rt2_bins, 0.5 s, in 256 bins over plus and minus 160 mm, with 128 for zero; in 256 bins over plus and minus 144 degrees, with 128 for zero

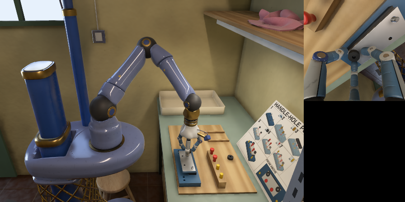R 434 -10 71, 0 0 -100, -98 -22 0, 34, tips 0 -25 146, 22 12 146, -22 12 146. Base. Camera 229 -823 744, 4 89 -45, 100 -5 -1

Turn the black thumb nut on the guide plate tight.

0 128 128 128 128 128 181 190 128 124 130 134 131 131 123 131 131 128 128 128
